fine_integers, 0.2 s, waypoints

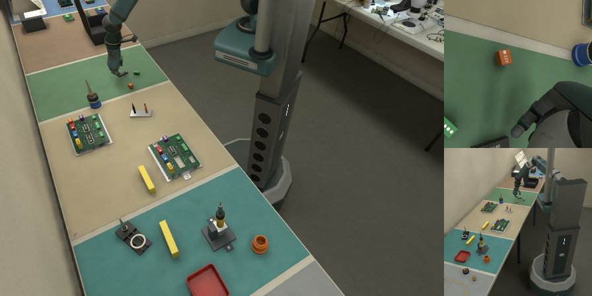R 603 282 51, 40 -46 -79, -19 80 -56, 15, tips 15 26 124, 16 68 125, 6 44 74. Base. Camera -426 1075 849, 33 -57 -75, -86 -51 1
60313,28182,5120,-4341,26593,-7763,1541,1498,2555,12427,1554,6798,12507,626,4393,7403,0,0,0

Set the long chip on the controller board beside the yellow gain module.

60167,28417,5239,-8513,25184,-7986,1537,1489,2501,12424,1550,6717,12481,617,4420,7338,0,0,-1
